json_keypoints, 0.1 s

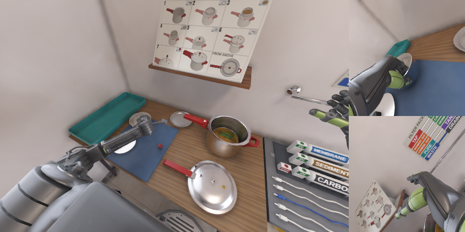R 457 -204 474, 59 79 16, 79 -61 10, 96, tips 15 -12 123, 21 106 124, 4 106 125, -13 107 122, -28 104 102. L 487 428 54, 19 22 -96, -65 -71 -29, 6, tips 15 -39 125, 21 -63 126, 4 -57 126, -13 -57 121, -27 -57 109. Base. Head 26 44. Camera 96 37 645, 65 32 -69, 44 -90 0
{"right": {"points": [386.4, -298.9, 455.5, 411.4, -168.6, 468.3, 502.9, -238.9, 479.9], "thumb": [14.9, -12.0, 123.1], "index": [21.1, 105.6, 124.2], "middle": [3.9, 106.3, 125.3], "ring": [-12.5, 106.7, 121.6], "little": [-28.1, 104.4, 102.2]}, "left": {"points": [463.7, 401.9, 168.9, 478.3, 418.9, 50.3, 494.8, 437.0, 57.7], "thumb": [14.8, -39.3, 124.7], "index": [21.4, -63.0, 125.7], "middle": [4.3, -56.8, 125.6], "ring": [-12.7, -56.5, 121.4], "little": [-27.4, -57.1, 109.2]}, "base": [0.0, 0.0, 0.000], "head": [0.451, 0.762]}

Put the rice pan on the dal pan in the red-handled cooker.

{"right": {"points": [386.4, -298.8, 455.5, 411.4, -168.5, 468.4, 502.9, -238.8, 480.0]}, "left": {"points": [463.7, 402.3, 168.5, 480.0, 421.3, 50.7, 493.0, 435.4, 56.5], "thumb": [14.7, -43.0, 124.7], "index": [21.4, -63.1, 125.7], "middle": [4.3, -50.8, 125.7], "ring": [-12.7, -51.5, 121.4], "little": [-27.5, -53.5, 109.2]}}
